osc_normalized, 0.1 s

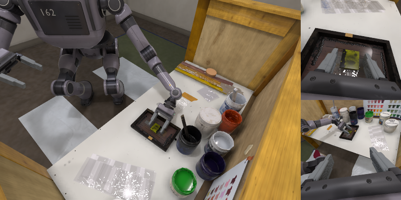R 439 -63 333, 16 85 -51, 98 -20 -3, 94. L 510 445 21, 62 -54 -57, -66 -75 -1, 66. Camera 912 361 709, -65 7 -75, 7 100 3

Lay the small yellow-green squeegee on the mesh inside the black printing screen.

[0.000, 0.000, 0.000, 0.000, 0.000, 0.000, -1.00, 0.000, 0.003, 0.015, 0.000, 0.000, 0.000, -0.40]
